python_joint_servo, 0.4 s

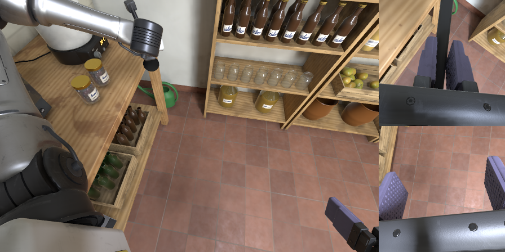R joints 57 32 -37 128 -111 81 13, 465 -66 241, 40 70 -60, 88 -48 3, 94. L joints 7 113 -21 125 -128 84 115, 371 604 195, 21 76 -62, 96 -27 0, 15. Torso joints 427. Base. Head 57 58. Camera 197 58 562, 29 45 -85, 84 -54 0
right.servo_j([0.989, 0.567, -0.641, 2.237, -1.937, 1.414, 0.229])
right.gripper.move(0.094)
left.servo_j([0.128, 1.970, -0.364, 2.184, -2.243, 1.472, 2.006])
left.gripper.move(0.015)
torso.move(0.427)
base.move(0.000, 0.000, 0.000)
head.move(1.002, 1.008)

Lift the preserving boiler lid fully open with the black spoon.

left.servo_j([0.128, 1.970, -0.363, 2.183, -2.242, 1.472, 2.005])
left.gripper.move(0.000)
